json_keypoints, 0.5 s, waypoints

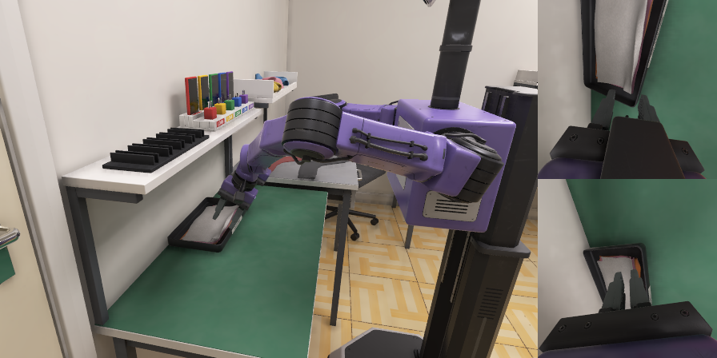R 598 -155 796, 47 -1 -88, -88 1 -47, 14. L 592 59 806, 43 -1 -90, -90 1 -43, 43. Base. Camera 310 873 1254, 18 -92 -35, -98 -19 2
{"right": {"points": [542.1, -154.1, 902.4, 613.5, -155.2, 804.4, 583.4, -154.7, 788.4]}, "left": {"points": [541.1, 59.5, 914.7, 563.9, 59.1, 792.8, 620.6, 58.2, 819.6]}, "base": [0.0, 0.0, 0.000]}

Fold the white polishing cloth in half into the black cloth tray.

{"right": {"points": [542.0, -153.8, 902.5, 613.3, -155.0, 804.5, 583.2, -154.5, 788.5]}, "left": {"points": [494.3, 87.8, 967.1, 476.9, 87.9, 839.3, 569.0, 86.5, 861.9]}}
